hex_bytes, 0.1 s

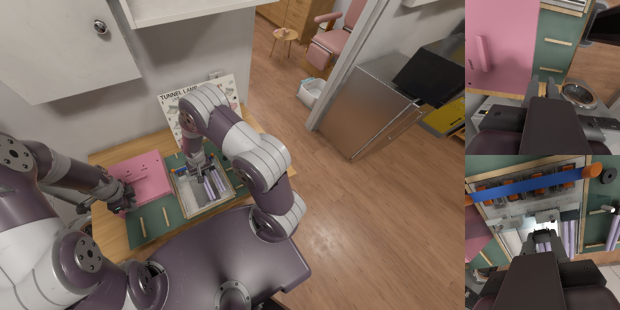R -140 734 362, 1 100 0, 90 -1 44, 31. L -374 651 198, 0 100 0, 44 0 -90, 18. Base. Camera 830, 0 84 54, 100 0 0

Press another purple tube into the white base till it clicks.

8036EF842800800800FFF800800800800800800CE0800800800
